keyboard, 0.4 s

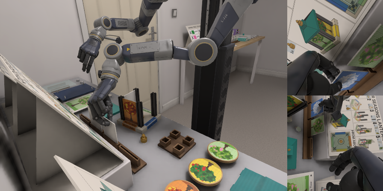R -279 217 800, -46 88 -8, 6 -6 -100, 22, tips 15 28 124, 24 65 126, 6 65 125, -10 41 65, -21 39 60. L -141 320 496, 30 90 -32, 73 0 68, 0, tips 15 -40 124, 24 -54 125, 7 -54 125, -10 -40 64, -21 -39 58. Base. Camera 1204, -3 42 91, 100 6 0

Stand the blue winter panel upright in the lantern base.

R> x1 L> r49 w1 e7 index -1 1 0 ring 0 0 -3 little 1 0 -2
